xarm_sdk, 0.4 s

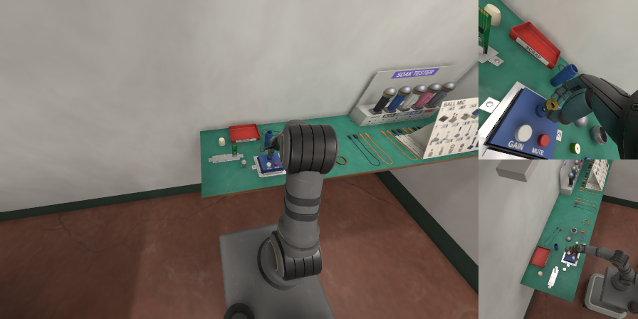R 515 -113 863, 1 1 -100, 97 -24 1, 21, tips 13 21 105, 20 55 106, 6 54 106. Base. Camera 15 144 1469, 62 -12 -78, -18 -98 0
arm.set_servo_cartesian([514.8, -113.4, 862.8, 179.5, -0.8, 76.3])
arm.set_gripper_position(222)
arm.move_thumb(13.4, 20.6, 104.6)
arm.move_index(19.8, 54.7, 105.7)
arm.move_middle(5.6, 53.9, 105.6)
base.move(0.0, 0.0, 0.0)

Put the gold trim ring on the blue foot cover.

arm.set_servo_cartesian([515.3, -112.9, 845.5, 179.4, -0.8, 76.4])
arm.set_gripper_position(64)
arm.move_thumb(14.1, 27.1, 103.4)
arm.move_index(19.4, 50.1, 104.4)
arm.move_middle(5.2, 50.5, 104.0)
base.move(0.0, -0.1, 0.0)
